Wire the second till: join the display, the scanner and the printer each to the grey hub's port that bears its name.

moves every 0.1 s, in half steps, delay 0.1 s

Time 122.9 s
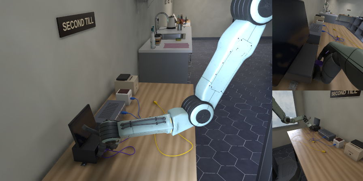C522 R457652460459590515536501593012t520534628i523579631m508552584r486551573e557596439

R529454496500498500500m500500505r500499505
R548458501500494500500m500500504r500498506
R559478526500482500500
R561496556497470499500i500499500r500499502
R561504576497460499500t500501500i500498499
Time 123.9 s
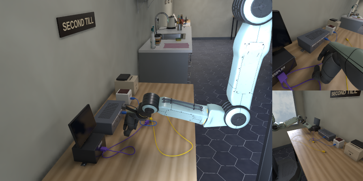C522 R484645485458590488484505599011t522535628i523577630m508553590r486548580e601607449

R540502561500468500500t500502499i500498499r500500499
R539502559500470500500t500500501i500499500r501500500
R538500558500470500500t500501500i500499500r500500499
R536500558499470498500t501503499i501496499m500500498r500500498
R536502558499468498500t500501500i500501500m499500500r499500500
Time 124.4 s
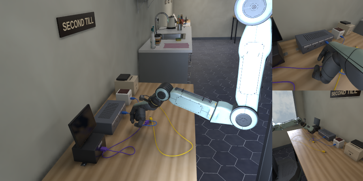C522 R495646501464590475455507589009t522536628i524575630m508553589r487548579e606607446

R537504560499468498500i500501500r500500501
R538506562499466498500m500500501
R540508563497464499500t500499500
R544514570499462498500
R545518574499460498500
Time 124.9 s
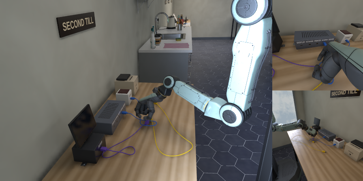C522 R507648519476590463427509568009t522536628i524576630m508553589r487548580e597606455

R541518565499464498500
R534514553499472498500
R521510534501482497500
R512506519501490497500
R505502507
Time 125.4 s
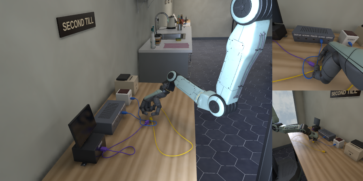C522 R516651531486589457414510549009t522536628i524576630m508553589r487548580e592604468

R501500502500498500500
hold
hold
R493500488503504497500
R484504479507506495500
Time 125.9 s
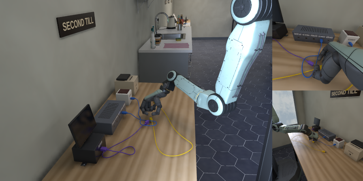C522 R515651531487590458414511550009t522536628i524576630m508553589r487548580e592604468

R478514470509506496500
R478522468509506496500
R486528478
R495528493
R500524500
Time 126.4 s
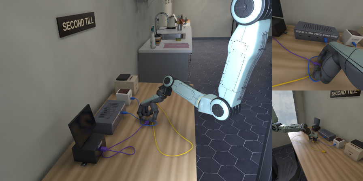C522 R511658525488592463416510553009t522536628i524576630m508553589r487548580e593605462

R503518501t500501500i500499500
Rt500505500i500496500
R499502498
Ri501495500
R500500500i501495500
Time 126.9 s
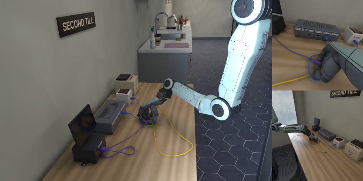C522 R511660525488592463416510553003t522541628i524573630m508553589r487548580e593605462

hold
Rt500497500i499500500
Rt501508496i501492495m500500498r500500498
Rt502518490i503483489m500500496r500500496
Rt504527485i506476484
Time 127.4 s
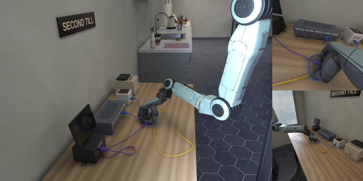C522 R511660525488592463416510553000t523542627i525569630m508553587r487549578e593605462

R500496500500502500500t504524486m500500496r500500496
R500480500500504500500t504524486i503476484m500500496r500500497
R501466497500510500500i505475483m500500496r500500497
R504474494500524500500m500500496r500501497
R505490491500538500500t505525485m500500496r500501497
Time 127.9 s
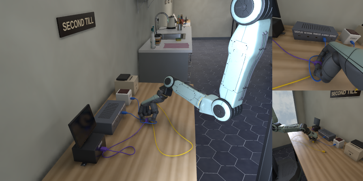C522 R511655525484592465422510562000t521543628i525568631m508553581r487549573e595606459

R506498489500544500500
R505498487500544500500m500500497r500501497
R505498487500544500500
R506498489500546500500i505475481m500501498r500501498
R506500489500546500500m500501498r500501498
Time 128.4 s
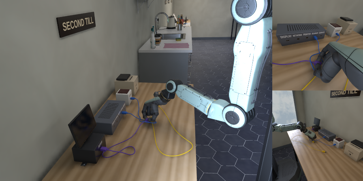C522 R512654522471592474455511589000t521543628i525568631m508553577r487550569e603607447

R503500486500544500500
R501500482500544500500
R500500480500546500500
R499500477500546500500t505527484i505474481
R497500473500546500500
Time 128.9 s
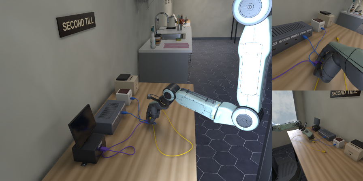C522 R512654517463592490497510599000t521543628i525568631m508554576r487551567e609606444

R496502471500546500500
R494502470500546500500
R494500470499544498500
R493500468497544499500
R490504463498546501500
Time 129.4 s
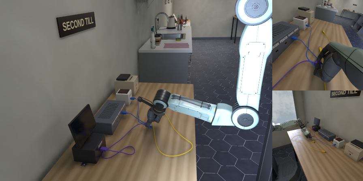C522 R511654510462592507540510591000t521544628i525569632m508554576r487551567e605607448

R487504455498544501500
R485506445497540499500
R483508435497538499500
R480508430497534499500
R479510426497530499500
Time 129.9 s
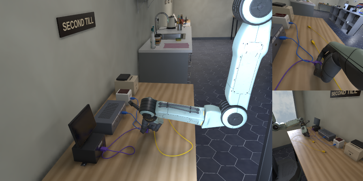C522 R507656494466592522572510569000t521544628i525569632m508554576r487551567e593606450

R482514434497524497500
R486516447497520497500
R492516471
R498516490496502500500t504520488i504478486
R499510498t501507497i501492496
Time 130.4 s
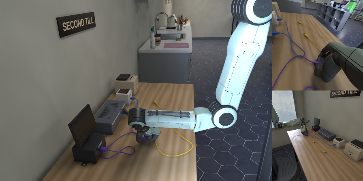C522 R504660483471592526581510558000t521544628i525569632m508554576r487551567e584605448

Rt500499500i500500501
Ri500501500
Rt500499500
R500502500t500499500i500502500
Rt500497500i500503500
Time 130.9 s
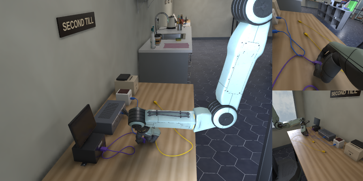C522 R504660483471592525581510558002t521542628i525570632m508554576r487551567e584605449

Rt500493500i499508499m500499504r500499504
Rt501494500m500499507r500497507
Rt501497500i499503499m500500507r500498509
Rt501501500m500500507r500499507
Rm500500507r500500505
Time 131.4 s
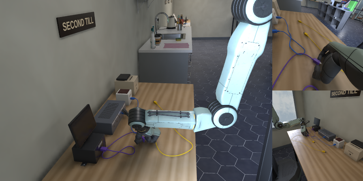C522 R504660483471592525581510558010t521536628i524577631m508553583r487549576e584605449

Rt501501500r500500503
Rm500500504r500500502
hold
R500496500
R500478500
R498458501500494500500i500499499
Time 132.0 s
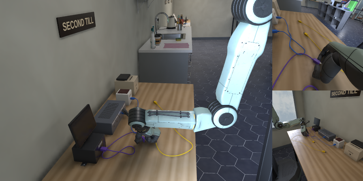C522 R504659483471592525581510558008t522537628i524577631m508553589r487549579e584605449

R490456507502478499500
R481462512503460501500i500499500
R479468516503446501500t500501500i500498500
R477474517503440501500t500500501i500499500
R479480516505440502500t500502499i500498499m500500499
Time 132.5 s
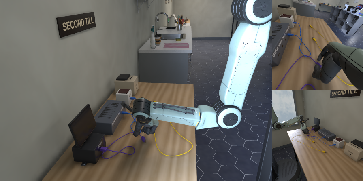C522 R500648485464592514557510582008t522537628i524575630m508553589r487549579e593606449

R480486515505440502500t500501500i500500501m499500500
R485494515503440503500i500500501
R489498514502440504500t500499500i500501500m500500501
R490500513502440504500
R492500512502442506500t500500501i500500499
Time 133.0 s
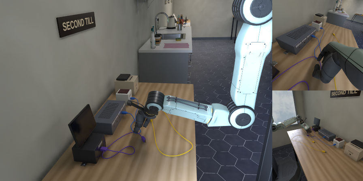C522 R495646488460592494502508600007t522538628i524575631m508552590r487549579e606607448

R494502511502446504500t500501500i500499500
R495502509502450504500t500501500
R495502509502452504500
R496500511502454504500
R498500510500454504500
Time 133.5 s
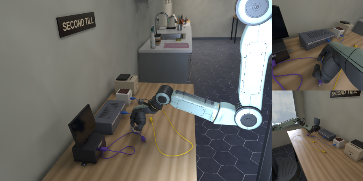C522 R493646490466591476453506588006t522538629i524574630m508552590r487549579e609606446

R498500510499454503500
R500500509501454502500
R499500507501452502500
R499500507500450504500
R501500508499446503500
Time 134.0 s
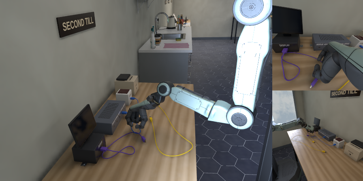C522 R493646492477590463419504559006t522538629i524574630m508552590r487549579e601607449

R503500507499442503500
R503500507499440503500
R507506506498440501500
R511512504496440502500
R514516503496440502500
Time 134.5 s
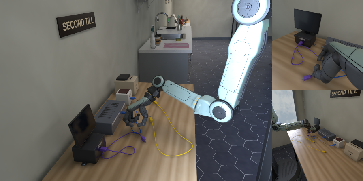C522 R496647493499589455400502506006t522538629i524574630m508552590r487549579e587604464

R518518501498444501500
R516518502498454501500
R513514501498464501500
R508508499499476498500
R504506498501486497500
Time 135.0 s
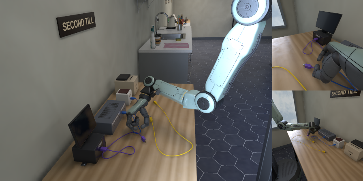C522 R500651494517588456407499463006t522538629i524574630m508552590r487549579e577600474

hold
hold
hold
R500500496502500495500
R500500491504500489500
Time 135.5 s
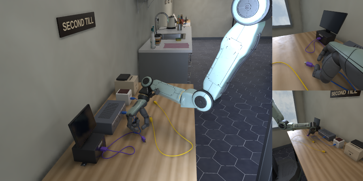C522 R501652494520588458409501459006t522538629i524574630m508552590r487549579e576600474

R500500485507498486500
R500502480510498483500
R499506478511498480500
R500510476508498479500
R501514473508498479500
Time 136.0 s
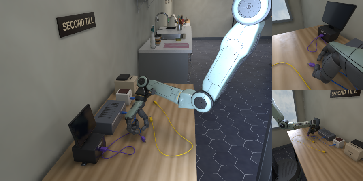C522 R502653489535587465411519458006t522538629i524574630m508552590r487549579e573600472

R504518474509498481500
R502518484506500489500
R500518496
R500516500
R503512501
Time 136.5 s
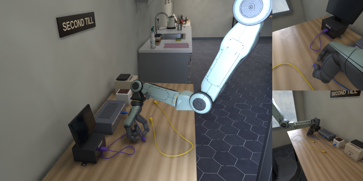C522 R503657485545584469414531459006t522538628i524574630m508552590r487549579e572600470

R505508502
R510506502
R513506505t498499502
R516508506
R516508506t497498503
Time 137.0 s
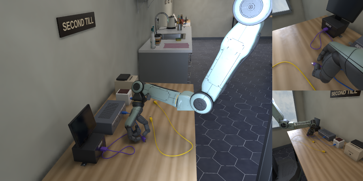C522 R504658486545584470414531459005t524539627i524574630m508552590r487549579e573600470

R513510505
R511508504
R512508503t500501500
R513510505498500505500
R513510505495500509500i499501502
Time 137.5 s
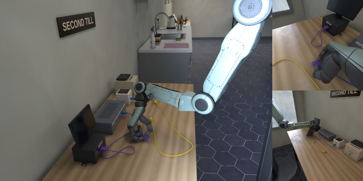C522 R507659487544584469414530459007t521537630i524573629m508552590r487549579e575601470

R513512505494500511500t501503498
R511514504493500514500i499502504
R510514502492500517500t501505497i499501502m500500499
R512516502490500517500t501507496i500499501m500500497r500500498
R512518502490500517500t501511495i500496500m500499496r500500496
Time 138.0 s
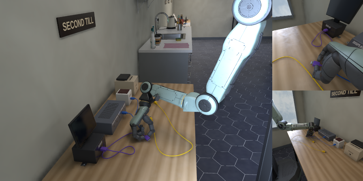C522 R508660488531588464411514457008t522536630i524573628m508552589r487549579e580602469

R510518502491500515500t502513495i501494500m500500496
R507518501492500512500t502514494i501494500m500500496r500500497
R506518499494500507500t502516493i501493500m500500496r500500497
R504518498497500503500t503524487i502488496m500500496r500500497
Rt503526484i502486495m500500496r500500497
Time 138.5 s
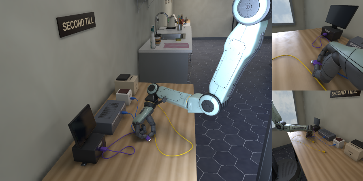C522 R510661489520589458410500456000t523540629i526565623m508552583r487549574e583603469

Rt503526485i501488497m500500496r500501497
Ri501488498m500500496r500501497
Rm500501497r500501497
Rt503524485i502486495m500501498r500501497
Rt499498502i498506508m500500512r500499510
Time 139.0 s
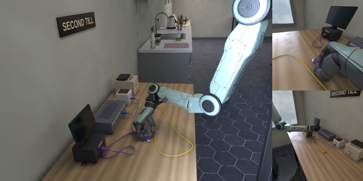C522 R510661489519589458410499456000t523546627i526561623m508553577r487550569e583603469

R499510498i498503507
R501502497
R500496496i499502506r500500503
R500490496t501508497i500501502
R497488497499506498500t501505497i500504501
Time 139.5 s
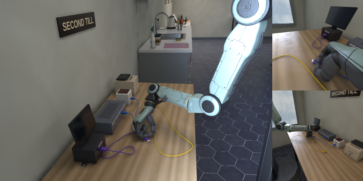C522 R509659489520589458410500457000t522544629i525562629m508552589r487549580e583603468

R490490498499514498500t500496500i498510501
R490494498500512500500t500486501i498516501
Rt500484503i498515501
R500500500500502500500t500489502i499510500
Rt500496499
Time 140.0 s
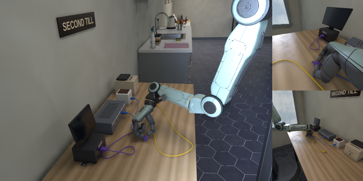C522 R508657488517588457407500463013t523534630i524579630m508553589r487549580e584604467

hold
Rt500500499
Rt500501500
R497498499503498492500t500504500i500496500
R495496498507498482500t500505500
R492498497510498474500i500496500
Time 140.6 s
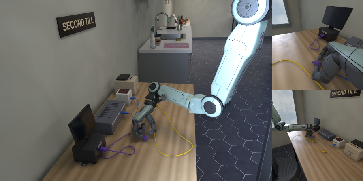C522 R508657488521588458407505463013t522534629i523579630m508553589r487549580e583603467

R491500495513496470500t500503499i500497499m500500499r500500499
R489500496513496470500t500496500i500500501m500500501r500499500
R492502497512498473500t500499500i500499500r500500501
R496504500507498482500t500502499i501496499m500500499r500500499
Rt500499500i500499500m499500500r500501500
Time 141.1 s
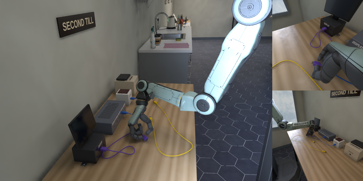C522 R507657487545583468413533463011t522535629i523577630m508552590r487548580e574601470

Rt500501500
Rm500500501r500500501
hold
R499500498
hold
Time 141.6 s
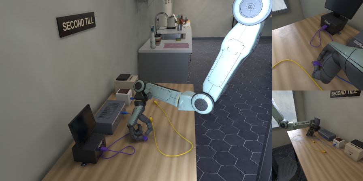C522 R507657487547583469414534463008t522537628i524576631m508552590r487549580e574601470

hold
R500506500
R500510500
R500510500
R503510501t500501500i500498500
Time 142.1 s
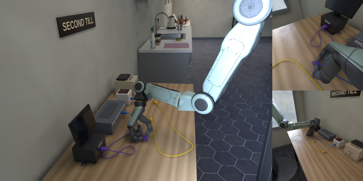C522 R507659487547583469414534463008t522537628i524576631m508552590r487549580e574601470

R507508501499500503500i500498499
R511508504498500505500t500505498i501495498m500500497r500500497
R512508503496500511500t500507497i501494497m500499496r500500496
R511510504493500518500t500505498i500496499
R511510504488500527500m500500496r500500496
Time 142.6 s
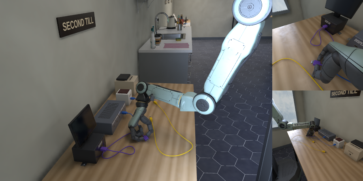C522 R508660488540585467412527462006t522538628i524574629m508552587r487549577e578602469

R510510502485502531500t501506498m500500496
R507510501488502527500i501495499r500501497
R505510502492500521500t501507498i501494498m500500497r500501497
R503508501494500511500m500501497
Ri501492497r500501497
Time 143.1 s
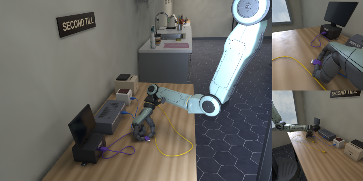C522 R508662488519588457408501460005t523539628i524574630m508552582r487550572e583603468

R500506500500500500500m500501497r500501497
Ri501493497m500501497
Rm500501497r500501498
Rm500501498
Rt500508497i501492496
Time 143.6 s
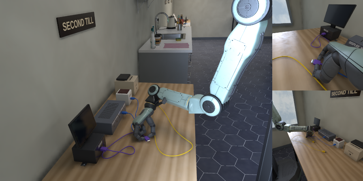C522 R508662488518588457408500460006t523539628i524574630m508554576r487551568e583603468

Rt501511496i502489495
R502502499m500499501r500500501
R502484499t501512496i502488495
R500464500500504500500t501512495i502487494
R493458505500516500500t501511496i502488495m500500499r500500499
R491464508500530500500t500506498i501492497m500501498
R486472513498542501500i501493497
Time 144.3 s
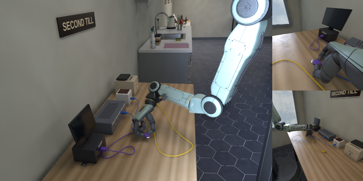C522 R507655489515589456405500469006t523539628i524574631m508553577r487551568e586604465

R484478513498548501500t501508497i502491496
R482482514500550500500t501509496i502490495
R482484514500550500500t501511495i502488494
R484488513500550500500t501513494i502487493
R483492512501552502500t502514494i503485492
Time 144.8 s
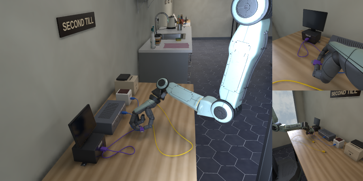C522 R502649493493588453401500515006t522539628i524574631m508554575r487551568e596606456

R483496512501552502500t502515493
R483500512502552499500
R482502510502550499500i503485491
R481502511501550502500
R482502510501550502500
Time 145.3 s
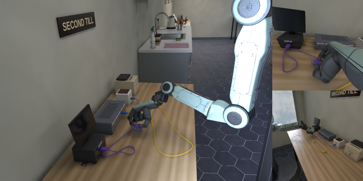C522 R496648497472588462420500560006t522539628i525574631m508554575r487551568e604607447

R484500509503548501500
R484500509503544501500
R482502508502542499500
R482504508500542500500
R483504507500544500500
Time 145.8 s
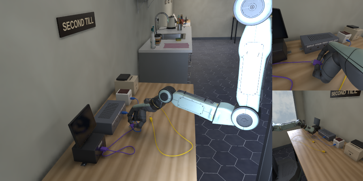C522 R491648500458588479453499588006t522539628i525574631m508554575r487551568e607606446

R483506507500544500500
R482508508503544501500
R481510511502546499500
R480512509500546500500
R478512510500546500500
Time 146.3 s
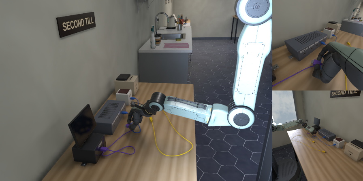C522 R486650503453588499495498600006t522539628i525574631m508554575r487551568e599607450

R482512508500542500500
R485508506500532500500
R491506504500522500500
R494504502500512500500t502513494
R499502503499506498500t502509496i501489494r499501499
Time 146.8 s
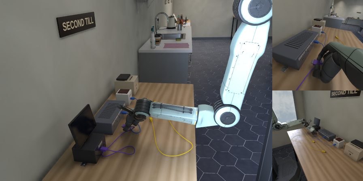C522 R481653506454588514525498597006t522539628i525574631m508554575r487551568e588606451

Rt502505498i500493496
hold
Rt501506498
Rt500506498
hold
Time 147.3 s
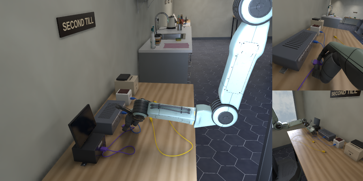C522 R482653506455588514527498596006t524539628i524574630m508554575r486552567e587606451

Rt500507498i501493496
R491502500503498501500t501509497i502491495
R479504502504498500500i502490495
R471506504504498500500
R467506504504498500500
